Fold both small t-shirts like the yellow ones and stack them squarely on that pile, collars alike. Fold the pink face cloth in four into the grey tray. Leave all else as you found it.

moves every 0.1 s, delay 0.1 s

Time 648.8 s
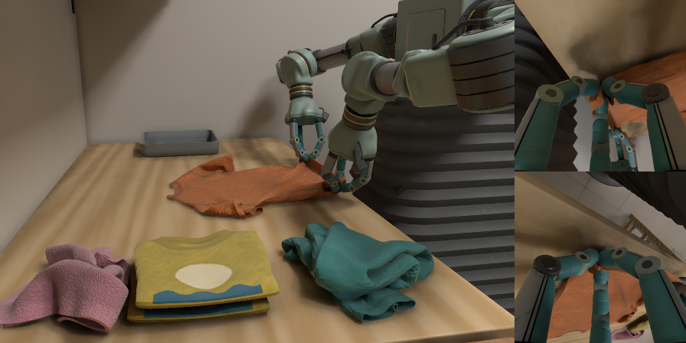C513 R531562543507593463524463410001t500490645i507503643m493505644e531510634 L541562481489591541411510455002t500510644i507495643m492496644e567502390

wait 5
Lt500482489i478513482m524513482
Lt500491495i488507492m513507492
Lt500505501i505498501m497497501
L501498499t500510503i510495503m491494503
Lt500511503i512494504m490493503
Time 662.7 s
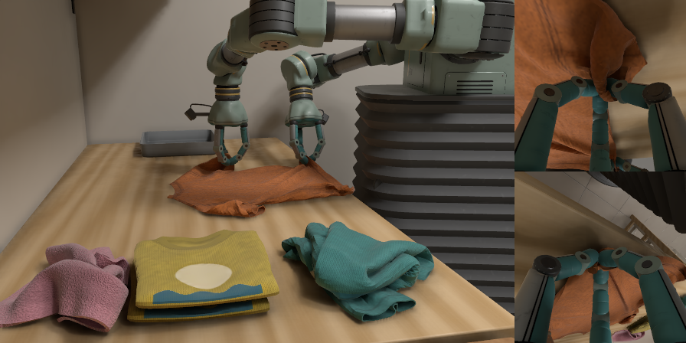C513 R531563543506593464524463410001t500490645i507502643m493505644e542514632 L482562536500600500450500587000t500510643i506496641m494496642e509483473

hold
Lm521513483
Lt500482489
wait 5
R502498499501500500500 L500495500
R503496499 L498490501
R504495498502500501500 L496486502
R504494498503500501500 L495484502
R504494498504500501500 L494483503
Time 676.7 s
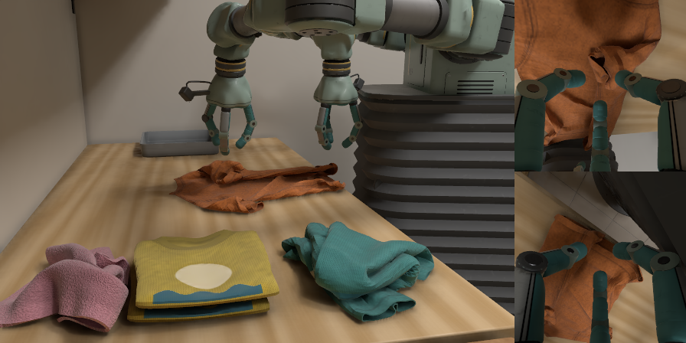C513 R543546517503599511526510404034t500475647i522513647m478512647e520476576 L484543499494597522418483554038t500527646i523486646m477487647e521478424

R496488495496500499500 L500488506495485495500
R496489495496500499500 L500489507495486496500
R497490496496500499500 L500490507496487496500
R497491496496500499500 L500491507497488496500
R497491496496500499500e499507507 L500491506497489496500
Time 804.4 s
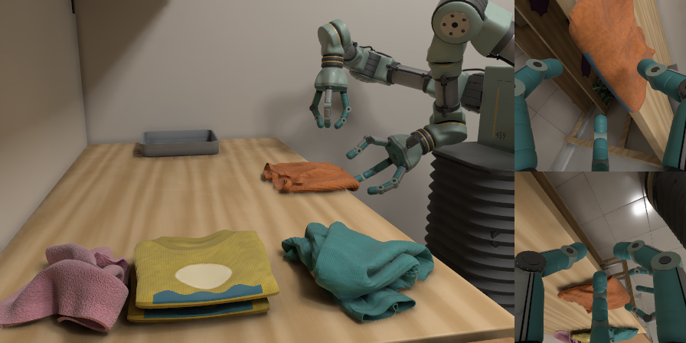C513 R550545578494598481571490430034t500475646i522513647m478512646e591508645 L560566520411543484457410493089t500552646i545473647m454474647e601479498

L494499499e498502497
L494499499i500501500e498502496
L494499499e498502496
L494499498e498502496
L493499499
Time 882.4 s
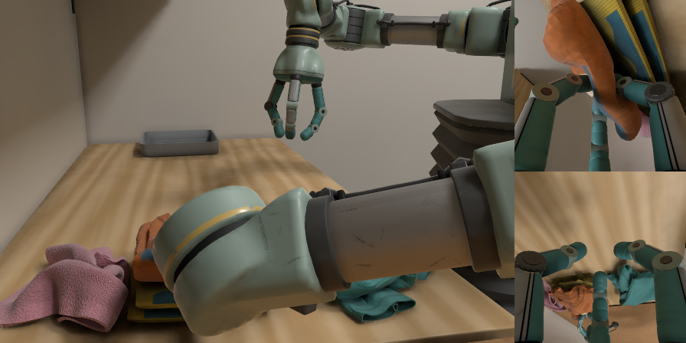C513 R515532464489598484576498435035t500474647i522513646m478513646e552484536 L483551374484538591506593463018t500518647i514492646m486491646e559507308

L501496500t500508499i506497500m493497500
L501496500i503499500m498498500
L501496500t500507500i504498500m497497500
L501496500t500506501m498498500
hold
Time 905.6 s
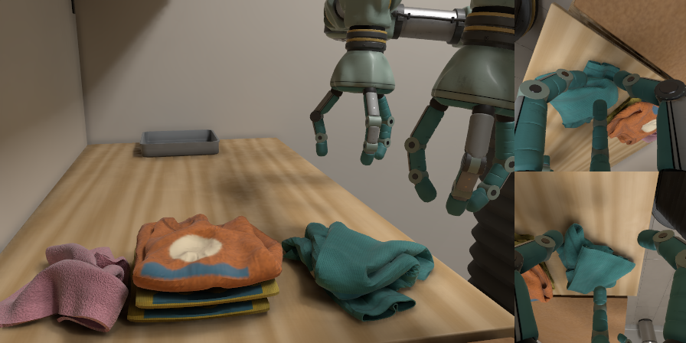C513 R536534431493599490591502458089t500448647i546526646m454526647e548479506 L549533368482598496471491405034t500525646i522488646m478487647e602475315

L509506514497524505500
L510506513497524505500
L510506513496524505500
L509506513496523505500
L509505513497523505500
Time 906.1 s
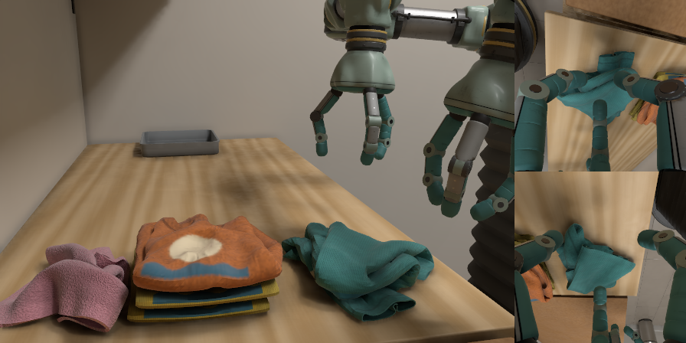C513 R537534431493599490591502458089t500448647i546526646m454526647e548479506 L552536374474596499441483421034t500525646i522488646m478487647e603477314

L509505513497523505500
L509505512497522505500
L508506512497522505500
L508505511497520504500e502500498
L508505511497520504500
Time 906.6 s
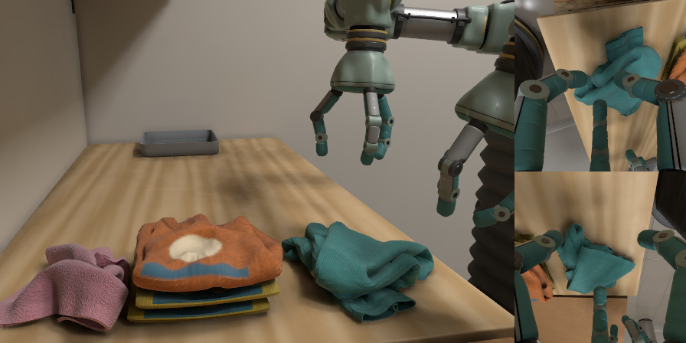C513 R537534431493599490591502458089t500448647i546526646m454526647e548479506 L555539379467594505420475445034t500525646i522488646m478487647e604478313

L507504510497519504500
L507504510498518504500i499501500m501501500
L506504509498517504500i500500501m500501500
L506504509498516503500i500499500
L506504508498515503500i500499500
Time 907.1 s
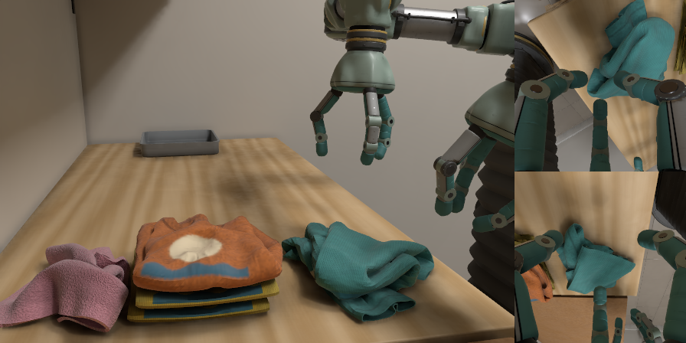C513 R537534431493599490591502458089t500448647i546526646m454526647e548479506 L558541382464593511410469469034t500525646i521488647m478488647e605479312

L506503508498514503500
L506503507498513503500
L505502507498512503500
L505502507498512503500
L504502507498511503500
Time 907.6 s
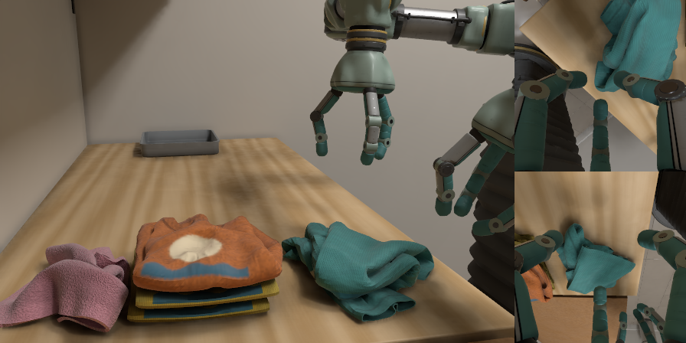C513 R537534431493599490591502458089t500448647i546526646m454526647e548479506 L560543385463592515407464488034t500525646i521487647m478488647e606480311

L503501505499508502500
L502500503
hold
hold
L500505505498501498500i499501500m501500500
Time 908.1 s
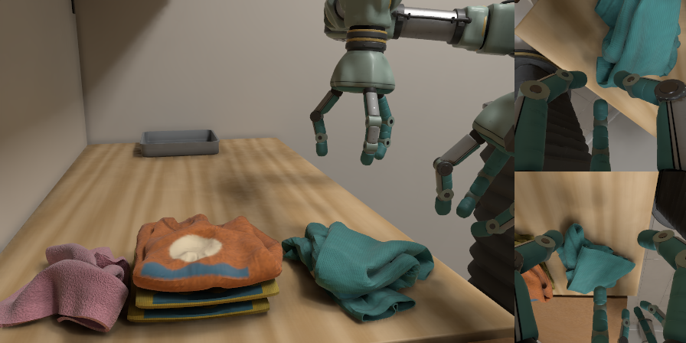C513 R537534431493599490591502458089t500448647i546526646m454526647e548479506 L561544387462591518407462497034t500525646i521487647m478488647e606481311

L498512509497501495500
L496519512495502493500t500496499i495504498m506503498
L495521514495503492500t500498500i500501500m501500500
L494523514494504491500t500496499i495503498m505503498e471502523
L494524514493504490500t500500501i501499501m499499501
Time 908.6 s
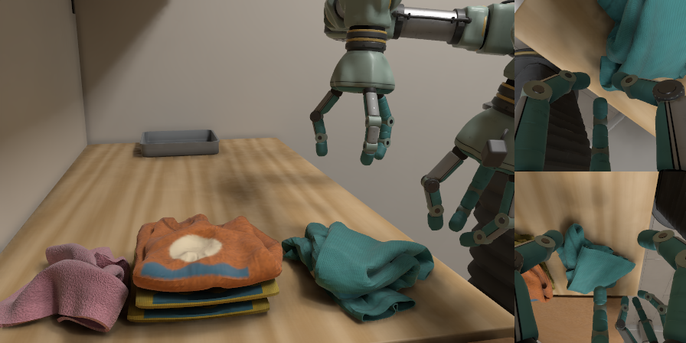C513 R536534431493599490591502458089t500448647i546526646m454526647e548479506 L559550390470594514405470502028t500523646i519489646m481489646e599482316

L494524513493504490500
L495523511493503490500
L495521508495502493500
L495517505
L496512503m499500500
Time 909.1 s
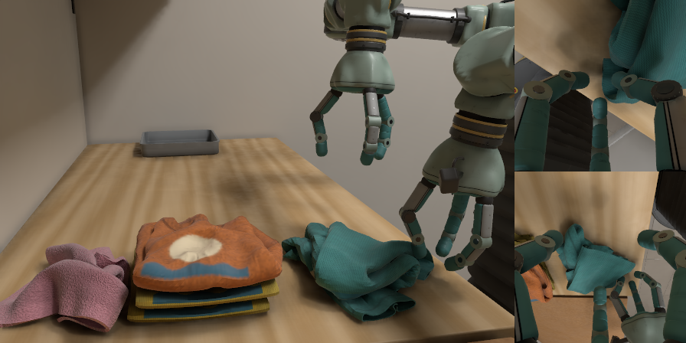C513 R536534431493599490591502458089t500448647i546526646m454526647e548479506 L557561395483598506402483508029t500523647i519489647m481489647e588484326

L495507502
L495503502
L494501502
hold
L498499501
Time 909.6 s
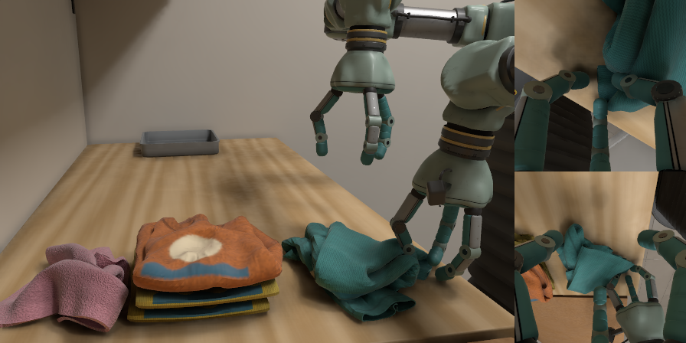C513 R537534431493599490591502458089t500448647i546526646m454526647e548479506 L555564395484599505402483509029t500523647i519489647m480489647e586486329

hold
hold
L500499500499500498500
L498499500499500496500
L497499500498500493500
L496499501498500491500
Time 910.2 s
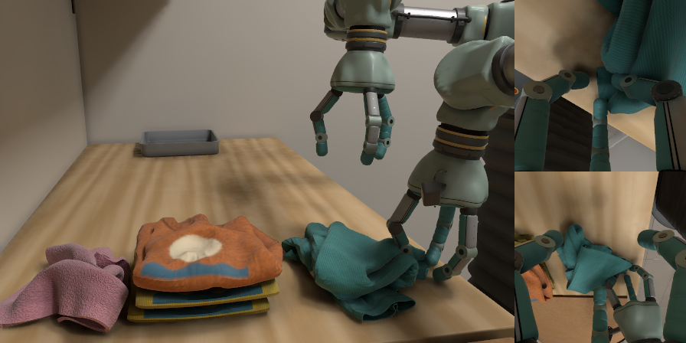C513 R537534431493599490591502458089t500448647i546526646m454526647e548479506 L554564395486599505401486509029t500523647i519489647m480489647e586486329

L496499501498500491500
L497499501498500492500
L498499500
hold
hold
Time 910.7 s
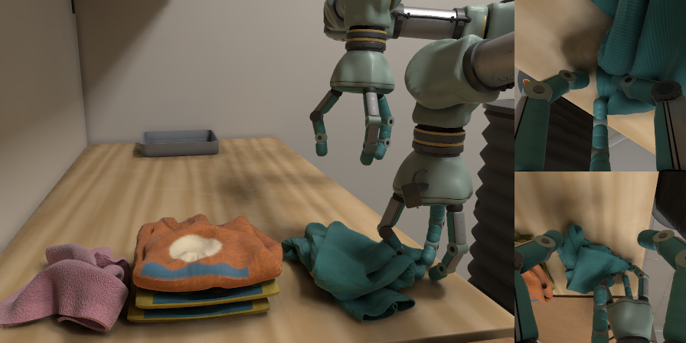C513 R536534431493599490591502458089t500448647i546526646m454526647e548479506 L553564396497600502400497509029t500523647i519489647m480489647e583485333

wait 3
L501500501
hold
L501501501
L501502500
L501502500
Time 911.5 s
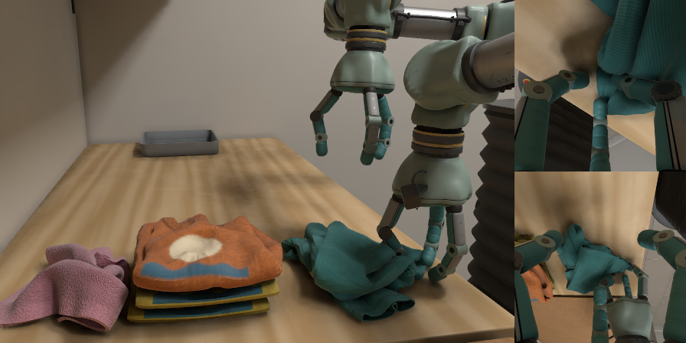C513 R536534431493599490591502458089t500448647i546526646m454526647e548479506 L552565396497600502400497509029t500523647i519489647m480489647e583485334

L501502500
Lt500496498i495503498m505502498
Lt500488495i486508493m514508493
Lt500482492i478513487m522513488
Lt500482491i479513486m521512487
Lt500491496i489506494m511506494
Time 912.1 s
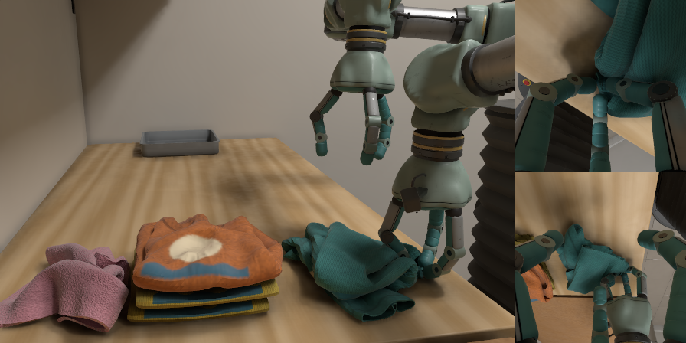C513 R536534431493599490591502458089t500448647i546526646m454526647e548479506 L552566395497600502400497509004t500512642i507496641m492495641e583486334

L501499501t500497499i496502499m504502499
L501500501t500500501i500500502m500500502
L501501501t500501502i502499503m498498503
L501502500t500502502i503498502m497497502
L501502500i503498502m497498502
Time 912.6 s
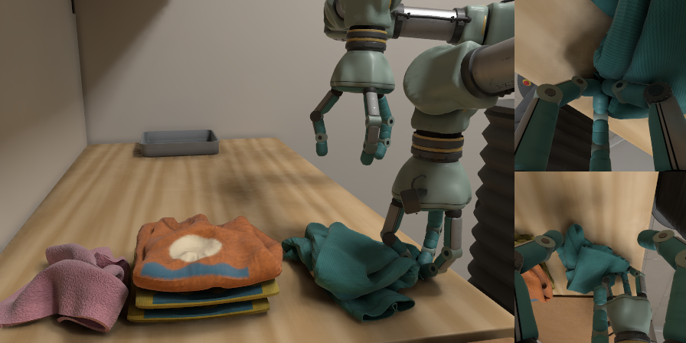C513 R537534431493599490591502458089t500448647i546526646m454526647e548479506 L552566396497600502400497509003t500510643i508496643m492496642e583486334

Lt500503502i503498502m497498502
Lt500504503i503498502m496498503
hold
L501501500t500506503i505497503m495497503
Lt500504502i502499502m497498502
Lt500500501i497502499m502501500
Lt500492497i489507494m510506495
L502501500t500484491i480512485m520512486
Lt500481488i477513481m522513482
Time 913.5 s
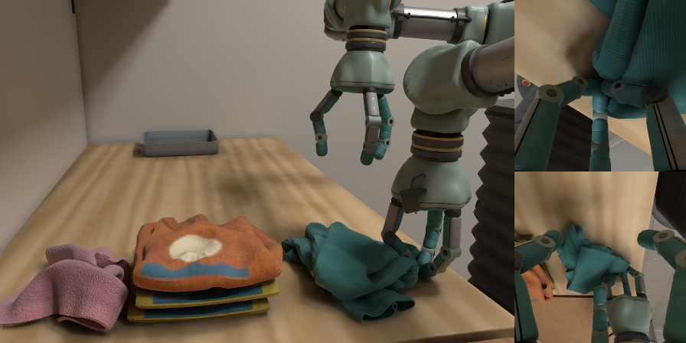C513 R536534431493599490591502458089t500448647i546526646m454526647e548479506 L552566396497600502400497509000t500509643i506497643m495497642e583486334

Lt500485492i480511485m518510487
Lt500483489i477513481m521511483
L501501500t500483489i477512481m522512482
hold
hold
hold
Li476513480
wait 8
L503492499501500500500
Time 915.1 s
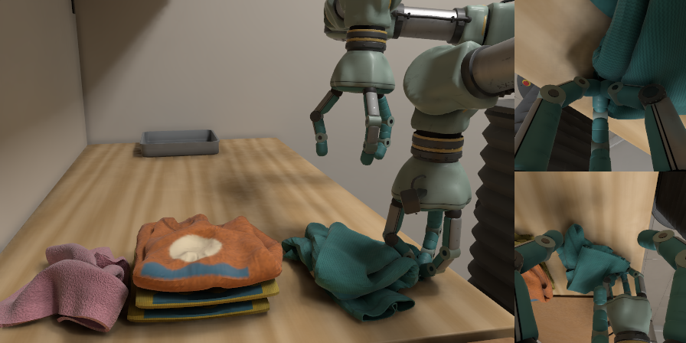C513 R537534431493599490591502458089t500448647i546526646m454526647e548479506 L552566395497600502400497509000t500507643i505498643m495497642e583486334

L505486497502499501500
L507478495503498502500
L507473494503497503500t500482488
L506469493504497504500
L505467492505497504500t500504504i503498504m496497505
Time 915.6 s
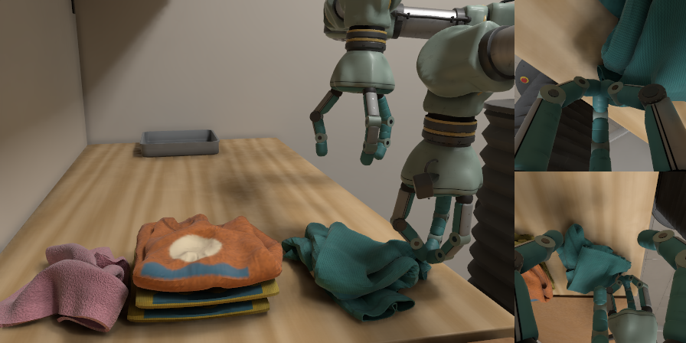C513 R536534431493599490591502458089t500448647i546526646m454526647e548479506 L554559394495600505400494506000t500507643i505498643m495498642e585483330

L503475494t500503504i501498504m497498505
Lt500501503i500499503m498499504
Lt500496501i497501501m502501501
Lt500495500i496502500m505502500
Lt500497498i495503497m505502497
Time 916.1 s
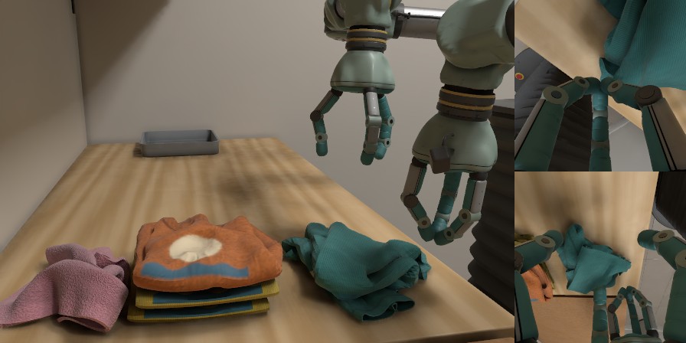C513 R536534431493599490591502458089t500448647i546526646m454526647e548479506 L555552392492599509400491504001t500508647i507496647m492496647e590480325

L502499501499501500500i497502497m503502497
L502499501499503500500t500499498i498501498m502501498
L503500501498505499500t500505500i505497500m496497500
L503501502498505499500t500502500i502499500m498499500
L503502502497506499500t500508500i508495500m492495500
L502503502497506499500t500502500i502499500m498499500
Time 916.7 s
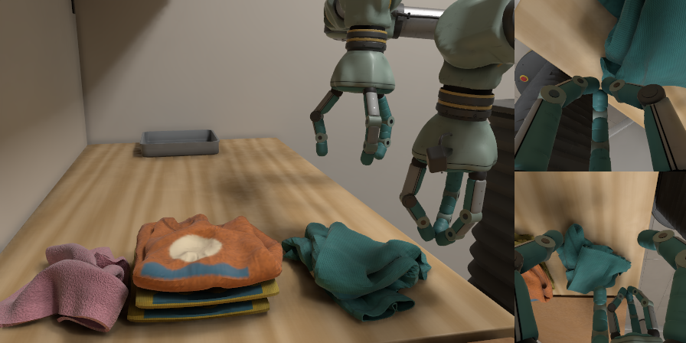C513 R537534431493599490591502458089t500448647i546526646m454526647e548479506 L555552392493599508401492508005t500511646i509495647m491495646e589479326

L502505502497507499500t500509500i508495500m492495500
L502506502497508498500t500503500i502499500m498499500
L501509503497508498500t500508500i508496500m492496500
L501512503497507497500
L500516503497506497500i505497500m495497500
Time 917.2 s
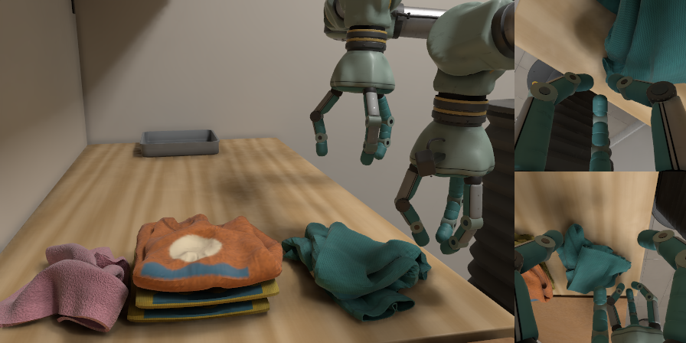C513 R537534431493599490591502458089t500448647i546526646m454526647e548479506 L556555393496600504402495519020t500519646i515491647m484491646e587479328

L499518502497505497500t500502500
L496515503498504498500
L494510504
L491504506499501499500
L490501507
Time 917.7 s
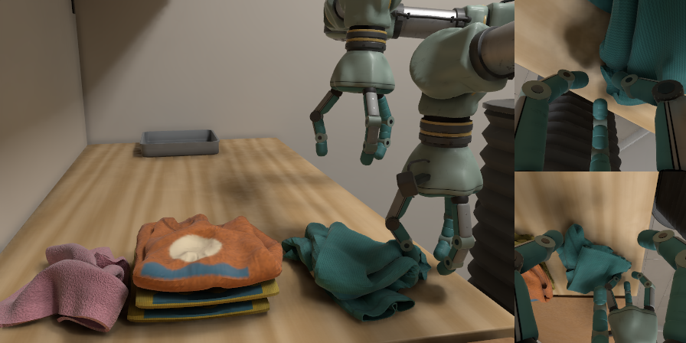C513 R536534431493599490591502458089t500448647i546526646m454526647e548479506 L554562394500600501403500526031t500523646i520488647m480488646e583482333

L490500507
L493500505
L496501503
L499501501
L500502501
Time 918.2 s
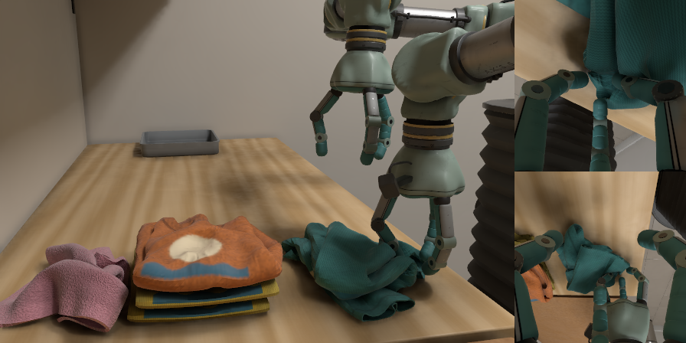C513 R536534431493599490591502458089t500448647i546526646m454526647e548479506 L551562396501600500403501526031t500523646i520488647m480488646e581483336

L501503500
hold
L501501500
hold
hold
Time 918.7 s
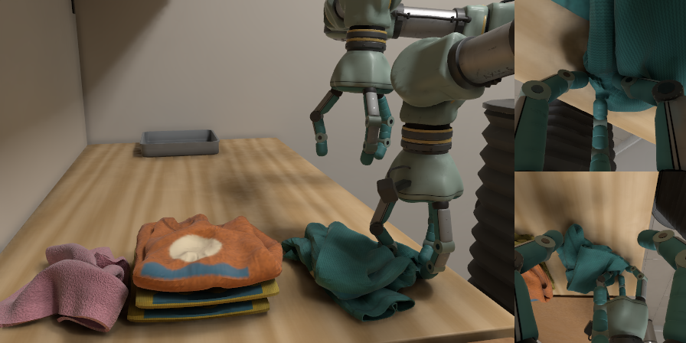C513 R536534431493599490591502458089t500448647i546526646m454526647e548479506 L551564396500600500403500526031t500523646i520488647m480488646e581483336

hold
hold
hold
hold
hold
hold
hold
Lt500501501
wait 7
Lt500500499
hold
L501500501
L501502501
hold
L501503500
L501502500
Lt500498499i496503498m504502498
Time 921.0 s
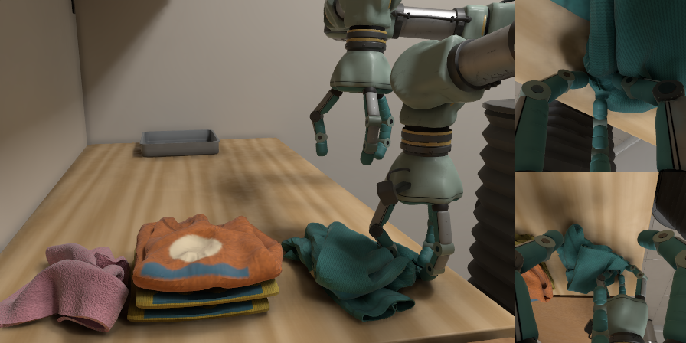C513 R536534431493599490591502458089t500448647i546526646m454526647e548479506 L551565396500600500403500526031t500523646i520488647m480488646e581484336

Lt500488495i483510491m516509492
Lt500479490i473516483m527515484
Lt500478488i473515480m527516481
L501500500t500487494i484508490m516509490
Lt500493498i491504496m509505496
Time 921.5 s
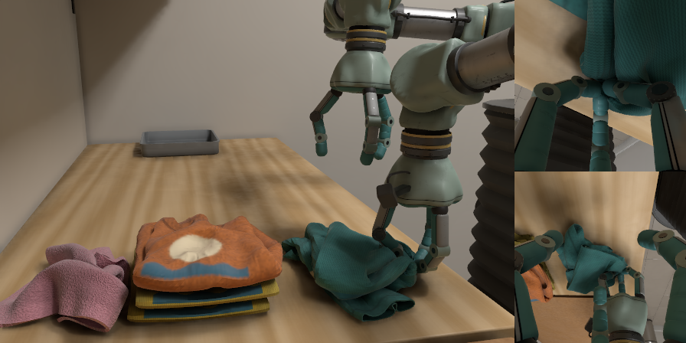C513 R536534431493599490591502458089t500448647i546526646m454526647e548479506 L551565396500600500403500526001t500511641i506497639m494497639e581485336

L501501501t500498500i497501500m503501500
Lt500500501i500500502m500500501
Lt500501501i501499502m498499502
L501500500t500502502i503498503m497498503
Li503498502m496498503
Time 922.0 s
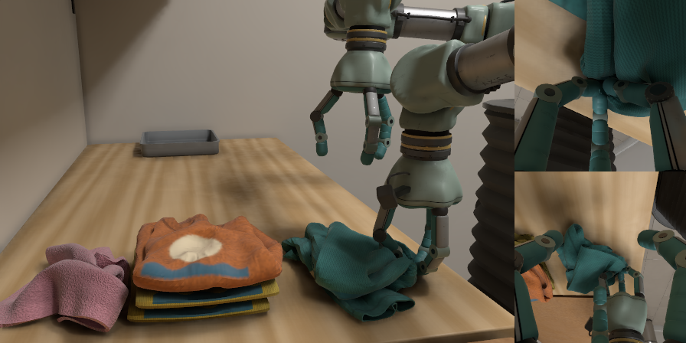C513 R537534431493599490591502458089t500448647i546526646m454526647e548479506 L551566396500600500403500526003t500512643i507496642m493496642e581485336

L501501500t500503502i503498502m496498503
Li503499502
Lt500504502i503499502m496498502
hold
Lt500505503i503498501m495497503
Lt500506503i505497501m493496503
L501501500t500506503i505497501
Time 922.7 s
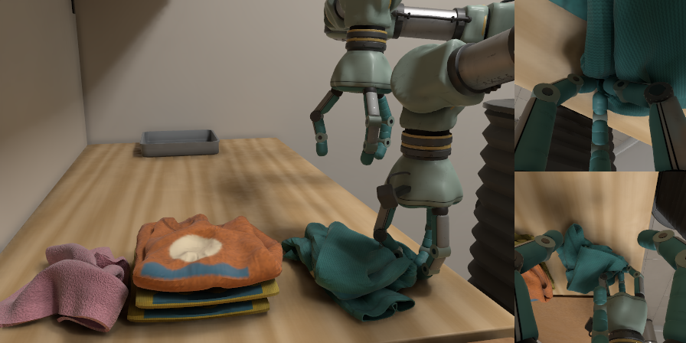C513 R537534431493599490591502458089t500448647i546526646m454526647e548479506 L551565396500600500403500526009t500513644i512493646m490494644e581485336

Lt500504503i502499501m495497503
L501501500t500505503m495497503
Lt500501501i497502499m500500501
Lt500490496i484509491m513508493
Lt500481489i474515481m524514483
Lt500481489i476514482m524514482
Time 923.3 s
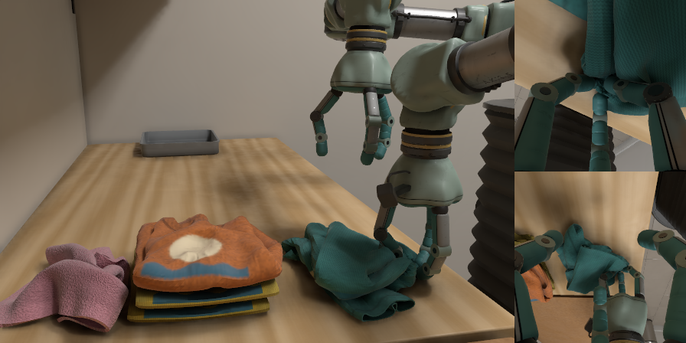C513 R537534431493599490591502458089t500448647i546526646m454526647e548479506 L551565396500600500403500526008t500512645i511494645m490494644e581485336

Lt500481488i478513482m523514481
Li477513482m523514481
hold
hold
L502501500
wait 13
L504494499501499501500
L507489498503498502500
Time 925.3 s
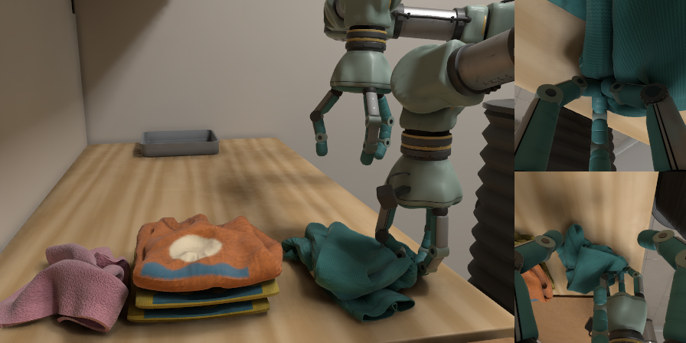C513 R536534431493599490591502458089t500448647i546526646m454526647e548479506 L551566396500600500403500526000t500509643i507496642m493496643e581485336

L509483496504497504500
L509480495505496504500t500481488m523514481
L509477494505495505500
L508475494505494505500
L505473493506494505500
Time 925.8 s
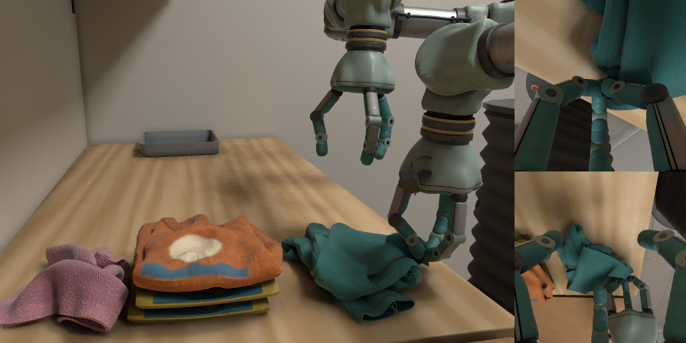C513 R537534431493599490591502458089t500448647i546526646m454526647e548479506 L554558394494600507402492520000t500509643i506497642m494495643e587482328

L503471492507493504500
L501470491508492504500
L500469490508491503500
L498469489508491504500
L496469488508491503500
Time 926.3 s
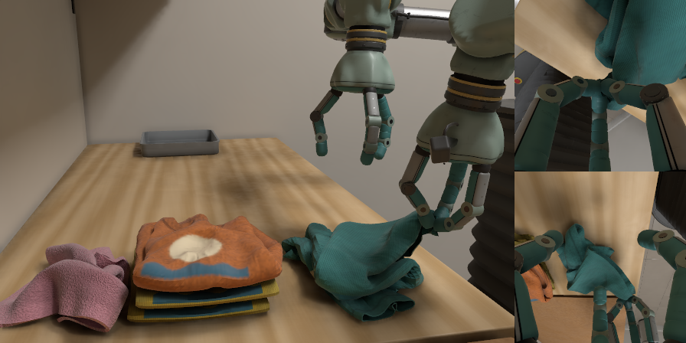C513 R536534431493599490591502458089t500448647i546526646m454526647e548479506 L554547391487598516401486509000t500509643i506497642m494495643e594480321

L494470488508491504500
L493471488508491503500
L491473489507492503500
L491476489506492503500
L490479490505493503500
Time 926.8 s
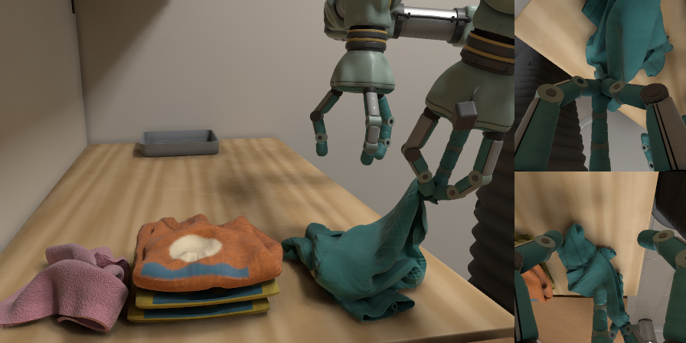C513 R537534431493599490591502458089t500448647i546526646m454526647e548479506 L551535386480595525402481494000t500509644i506497642m494495643e602477314

L490481491505494503500
L490483492505495503500
L490485493504495502500
L493490495
L497494498501498501500
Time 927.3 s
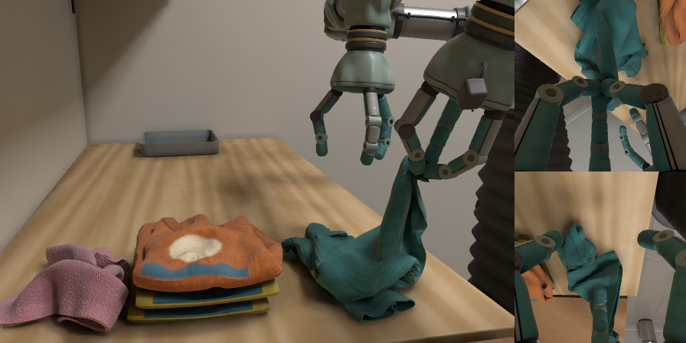C513 R537534430493599490591502458089t500448647i546526646m454526647e548479506 L546528382475592529404479484000t500509644i506497642m494495643e606477311

hold
hold
hold
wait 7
R503501497500499500500t500501500i498499500m502499500 L501499501501500500500
R504504493500497500500t500505500i493496500m507496500 L501499501502500500500
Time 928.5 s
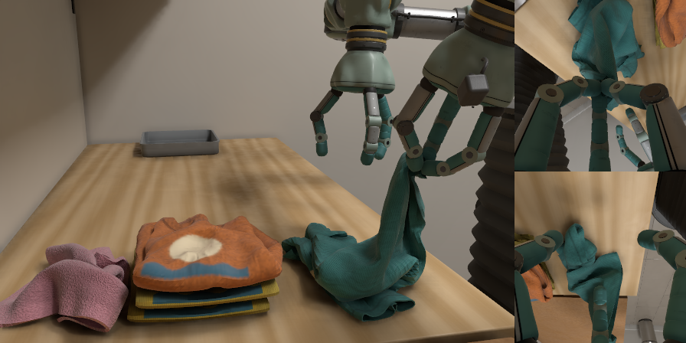C513 R537534430493599490591502458089t500448647i546526646m454526647e548479506 L545527381474592530404478483000t500509644i506497642m494495643e607477311

R506506489500496500500t500503500i497498500m503499500 L501499500503500500500
R506507487500495500500t500504500i495497500m505497500 L501498500504500501500
R507508486500495500500t500510499i489494499m511494499 L501498500504500501500
R507509486500494500500t500505500i496498500m504498500 L501498501504500501500
R507510486500494500500i498499500m502499500 L501499501504500501500
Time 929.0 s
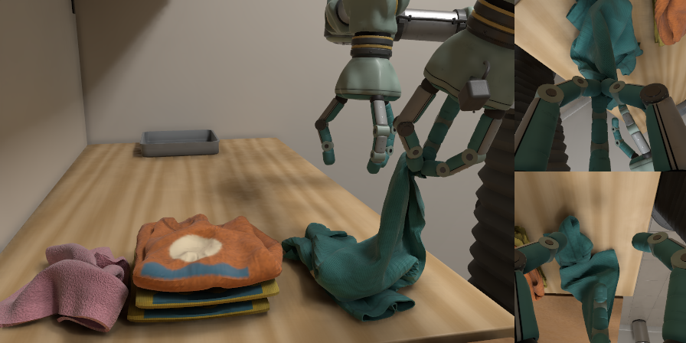C513 R538537426494599490593502463074t500454647i539522646m461522646e547481502 L545527381474590534404479482000t500509644i506497642m494495643e608478310

R507511485500493500500t500506499i493496499m507496499 L500499501505500501500
R507512484500493500500t500504500i498499500m502499500 L501499501505500501500
R507514483500492500500t500504499i496498499m504497499 L501499500505500501500
R507515483500492500500t500508499i490494498m510494498 L501499500506499501500
R507515484499491499500t500504501i497498501m503498501 L501499501506499500500
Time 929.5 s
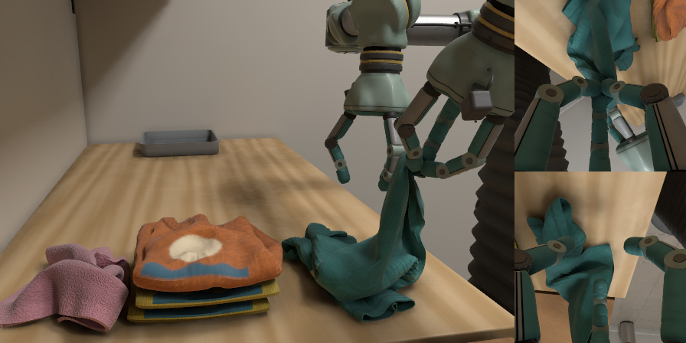C513 R541542419495599490596502472060t500461646i532519646m467519646e546486495 L545527381473588540404479481000t500509644i506497642m494495643e611481308

R506516485499491499500t500503501i498499501m503499501 L501499501506500501500
R505516486499491500500t500503501i498499502m502499502 L501499501506500501500
R504517487500491500500t500505500m504498500 L501498501506500501500
R504517488500491500500t500506500i496498500m504497500 L501499500506500501500
R503517489501492500500t500505500i495497500m505497500 L501499501506500501500
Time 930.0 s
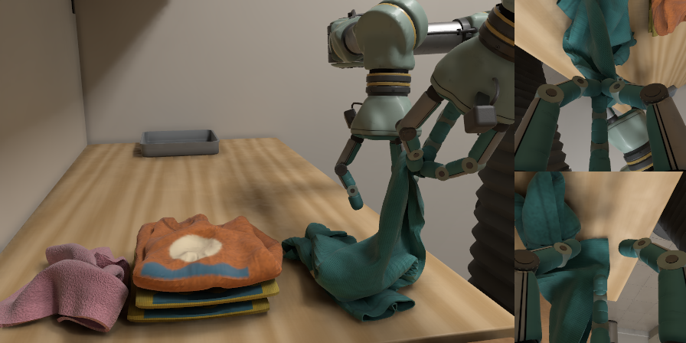C513 R543549412497599489599501485046t500468647i527515647m474515647e547493489 L545527381472584547404480479000t500509644i506497642m494495643e614484306

R502516491501493500500t500502499i497498499m502499499 L501499501505500501500
R501515492501495499500t500506498i491495497m508496497 L501499501504500501500
R501514494501496499500t500502500i499499500m501499500 L501498501503500501500
R501513495501497499500t500505499i494497498m506496498 L501499501503500501500
R501512496501497500500t500509497i489494495m511493495 L501499501503500500500
